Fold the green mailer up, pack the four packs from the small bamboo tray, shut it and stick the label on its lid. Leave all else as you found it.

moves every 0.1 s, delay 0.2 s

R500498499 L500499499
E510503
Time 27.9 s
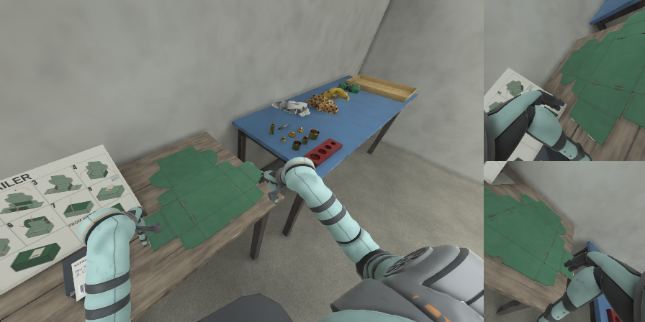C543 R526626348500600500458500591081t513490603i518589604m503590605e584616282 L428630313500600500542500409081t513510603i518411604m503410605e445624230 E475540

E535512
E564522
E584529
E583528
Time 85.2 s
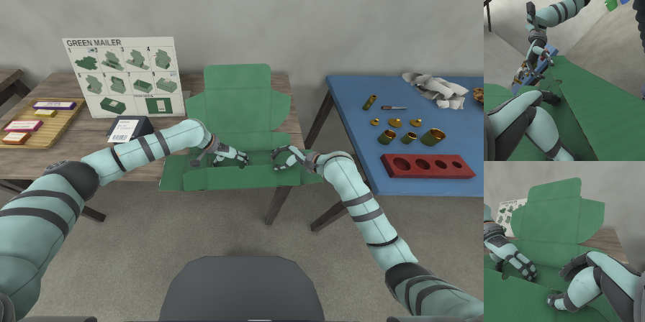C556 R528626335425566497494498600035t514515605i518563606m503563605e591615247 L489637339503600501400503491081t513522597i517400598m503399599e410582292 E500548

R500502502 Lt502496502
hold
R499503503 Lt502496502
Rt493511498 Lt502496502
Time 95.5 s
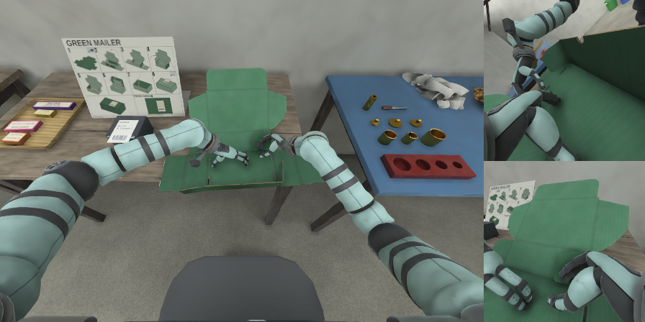C556 R517629349430570490493507600034t513516604i518562605m504562605e586609266 L489637338502600501400502491081t513522597i517400598m503399598e410582292 E500548

R526484491492500499500
R530485495494500499500 Lt499495503
R532488502496500500500m499500500
R533491508
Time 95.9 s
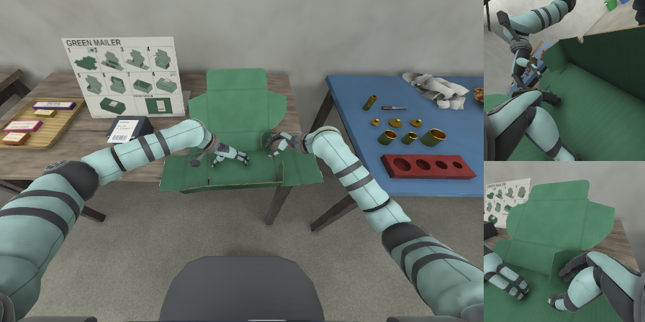C556 R525624346430570485494515599035t513516604i518563605m504563605e592606266 L489637338503600501400503491081t513522597i517400598m504399598e410582292 E500548

R525494508 Lt500495502
R511497504
Lt499495502
hold
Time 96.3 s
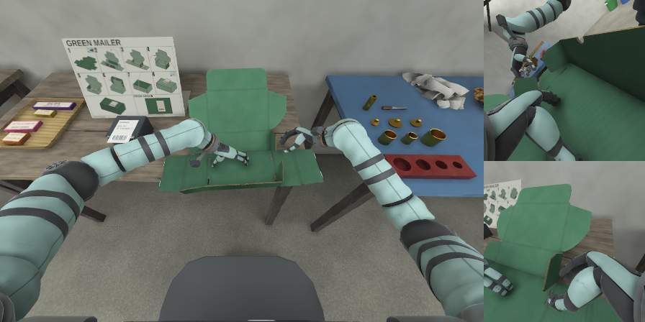C556 R537621348430570483494517598035t513516604i518563605m503563605e599601266 L489637338503600501400503491081t513522597i517400598m504399599e410582292 E500548

hold
hold
L499506495
L499505492
L499505488
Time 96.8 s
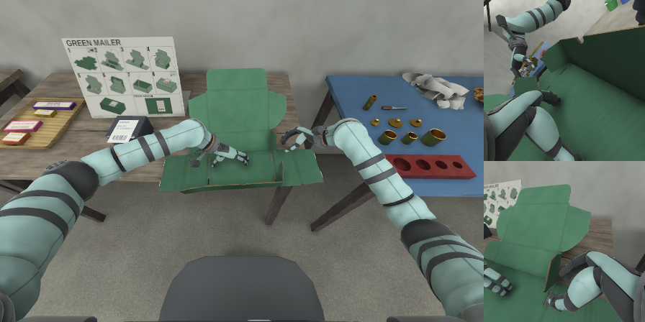C556 R537621348430570483494517598035t513516604i518563605m503563605e600601266 L489637338503600501400503491081t513522597i517400598m503399599e410582292 E500548

L499505484t502496502
L499505483t504496502m503505502
L499505483t505496502
L498505486t506497502m504505502
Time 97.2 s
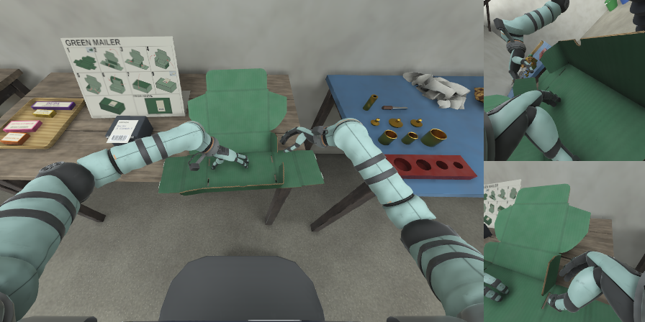C556 R537621348430570483494517598035t513516604i518563605m503563605e600601266 L488637334502600501400503491081t509521597i517400598m501398599e407582290 E500548

L499505489t507497502
L499506493
L499508495m504505503
hold
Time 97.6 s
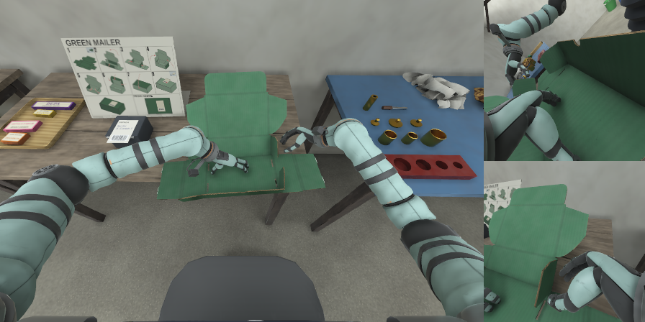C556 R537621348430570483494517598035t513516604i518563605m503563605e600601266 L488637330502600501400502491081t510521597i517400598m502399599e405582288 E500548

Lt506496502m503506503
Lm504506502
hold
R501498498501499500500t500497500i500503500m500503500 Lt506497502
R509497489507496498500t500492500i500509500m500509500
R518495480512493495500t500486500i500514500m500514500 Lt506496502
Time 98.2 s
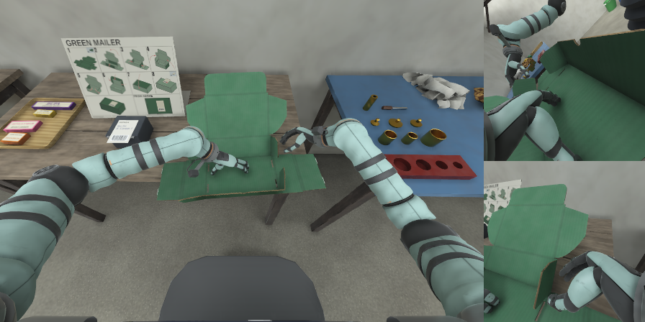C556 R537621348430570483494517598035t513516604i518563605m503563605e600601266 L489637330503600501400503491081t511522597i517400598m503399598e405582289 E500548

R522494476514492494500t500483500i500517500m500517500e515504471 Lt506496502
R522494475515492495500t500481499i500517500m500518500 Lt507496502
R521494475515492495500t500481496i500518496m500518497 Lm503506503
R521494476515492494500t500482493i500517493m500518494
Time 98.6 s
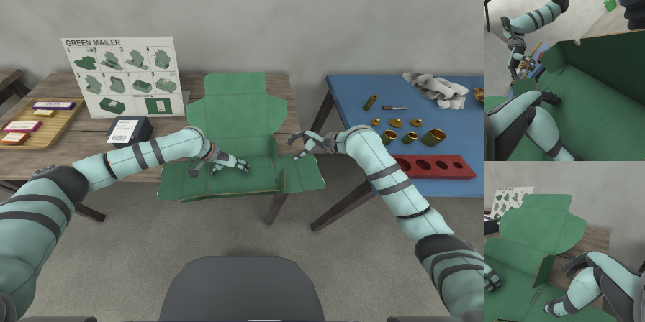C556 R544620341436576489486502599060t513504605i518576605m503576605e605602257 L488637330502600501400503491081t511522597i517400598m504399598e405582289 E500548

R521495476515492494500t500483491i500516490m500516492 Lt508496502
R521497475515491495500t498485490i500516489m500516490 Lm501506503
R517502473515491495500t499489492i500513489
R513509471515492495500t500494495i500506494e496508462 Lm500505503
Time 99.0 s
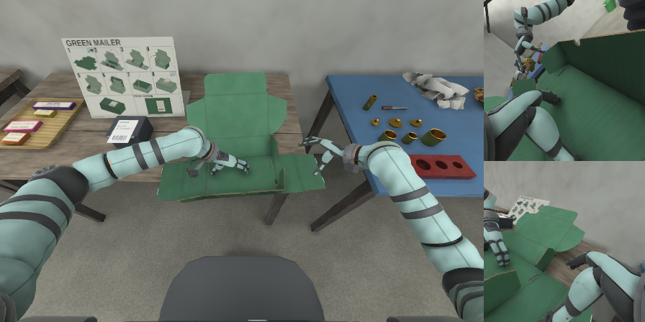C556 R555618331444583501473481594081t513481599i518596601m503598601e611602242 L489637330503600501400503492081t511522597i517400598m505399598e405582289 E500548

R509516470515492495500e489511460 Lt509496502
R506521469514492494500e486510460 Lm499505503
R505522468515492494500e483509461
R505522468515491494500e481508462
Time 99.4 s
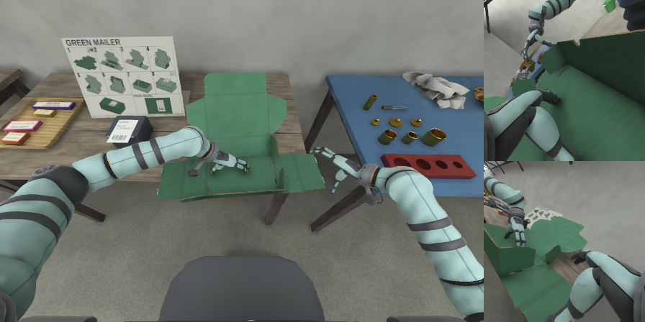C556 R561622319449585514460462583081t512471592i518607592m503608593e610604224 L488637330503600501400503492081t511522597i517400598m505399599e405582289 E500548

R505522468515491494500
R505524469514492494500 Lt510497501m499505502
R503527473513493495500
R501531480511494496500 Lm498505502
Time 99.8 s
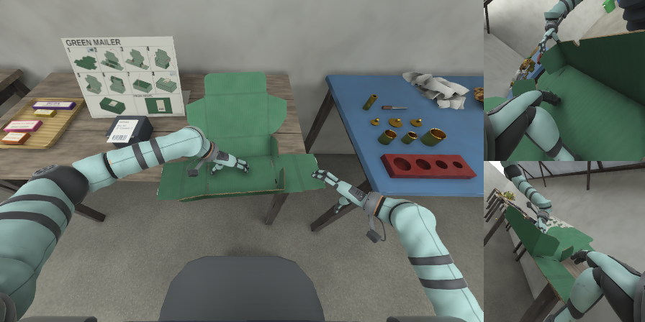C556 R564632305454584528446449567081t512471591i518607592m503609593e602608207 L489637330503600501400503492081t512522597i517400598m505400599e405582289 E500548

R495538494506496497500
R489540509
R481526525
R477506533
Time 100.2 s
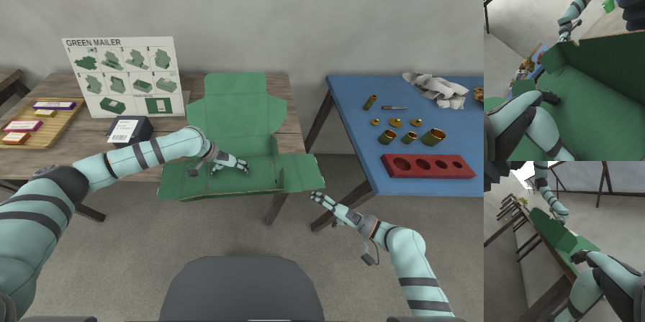C556 R564647297456582537438442553081t512471591i518607592m503609593e591611200 L489637330503600501400503493081t513522597i517400598m504399599e405582289 E500548

R484486523 Lm498505503
R489472510500499499500m503501499e506499506 Lm501502503
R489467507500496498500m504504498 Lt502496502m502500503
R485468509499492498500m504505498 Lt501495502
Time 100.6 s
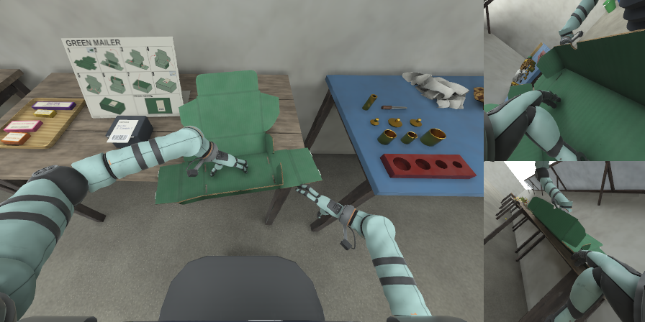C556 R557651308455581538439441553081t512471591i518607592m499605595e588616210 L488637330503600501400503492081t519523596i517400598m500403599e405582289 E500548

R480473511499489498500m505505498 Lt499496502m503499502
R478478511499487498500 Lt499496502m504499501
R473484509499486499500i500503499m501500500 Lt497496502m504499501
R472490505500488500500m498499501 Lt496496502m505498501
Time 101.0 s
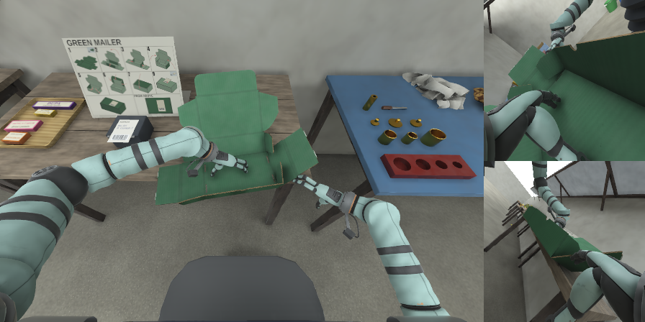C556 R552638311453582533433442547081t512471591i518605593m504609593e594615216 L488637330504600501400504491081t518522597i517400598m500402600e405582289 E500548

R482495502500493500500i501504498m498498501 Lt495496502
R496498500500498500500i502505497 Lt494496502m505498501
R511501498500504500500i503507496 Lt494496502
R524504495500510500500 Lt493495502m504500501
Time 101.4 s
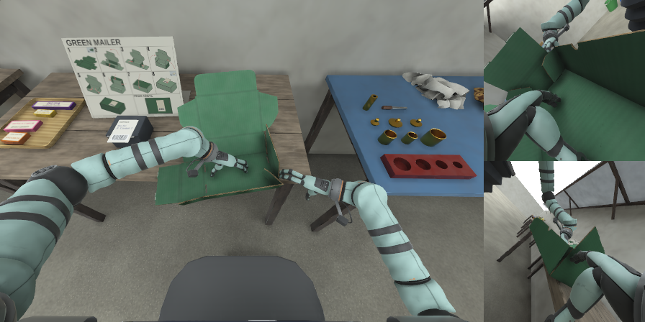C556 R541634314448582525426443535081t512471591i516604594m504609593e597614226 L488637330503600501400503491081t518522597i517400598m502400599e405582289 E500548

R527509492500512500500i503503498e493501473 Lt493495502m503501501
R523513489500512500500 L500507498t493495502m503502501
R517509480500509500500 L499502498t493495502m502503501
R511503471500506499500i501500500 L499495498t493495502m501504501
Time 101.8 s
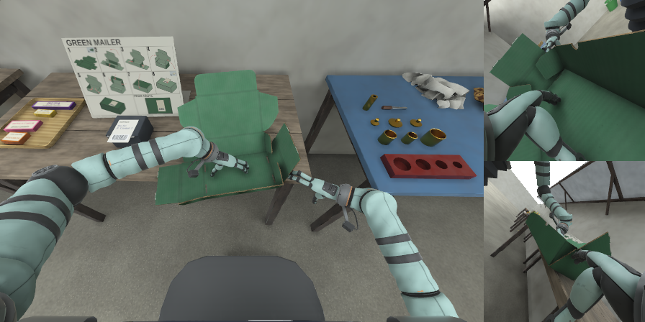C556 R550636312451582530431443544081t512471591i518610590m504608593e596614219 L488637330503600501401503490081t516522597i517400598m505397599e405582289 E500548

R508501467500505499500i499498501 L500489499t493495502
R507500468500505500500i498497502 L500487498t498498501m498501500
R505499480 L499491498t503502500
R501499493 Lt504504499m498499500
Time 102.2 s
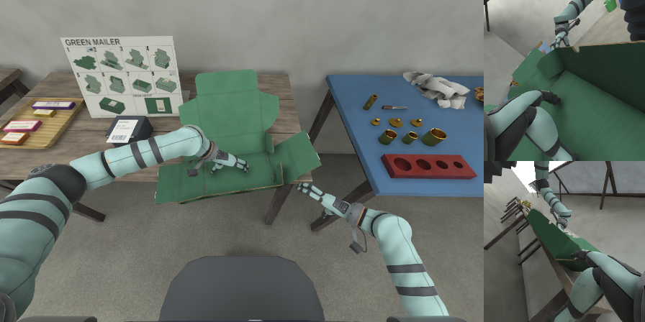C556 R556639300456582536436443552081t512471591i520610590m504608593e592612202 L488635329502600500400502491081t509518598i517400598m506400599e404580289 E500548

Lt504504499
Lt502502499
Lt501501499
R500499499 L500498498e503515493
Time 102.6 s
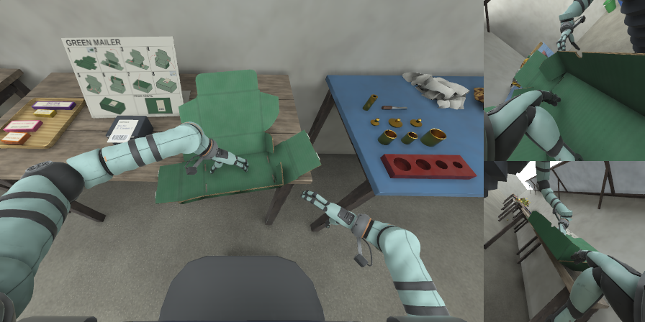C556 R557639296456582537438443553081t512471591i518608592m504608593e591610197 L488633329502600500400502491081t512521598i517400598m504399599e404580289 E500548

Le508530485
L500499499e513535482
Le517535482
Le520534481
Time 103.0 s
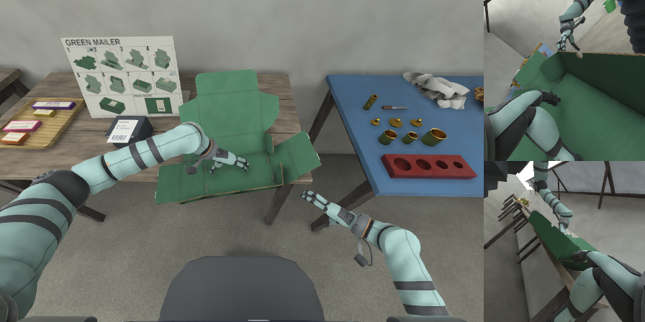C556 R557639295456582537438443553081t512471591i518608592m504608593e591610197 L488633329502600500400502492081t513521597i517400598m504399599e406586286 E500548

Le524532481
Le520522486
hold
hold
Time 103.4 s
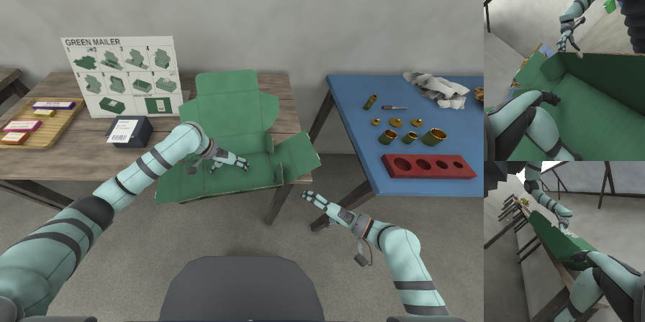C556 R557639296456582537438443553081t512471591i518608592m504608593e591610197 L488633329502600500400502491081t513521597i517400598m504399599e414601278 E500548

L499499499
hold
R499497500500499499500t500502502i500497502m500497502 L498498499t500498501i500504502m500504502
R496486505498496495500t500505504i500495504m500495504 L493491499498496498500t500492505i500509506m500510506
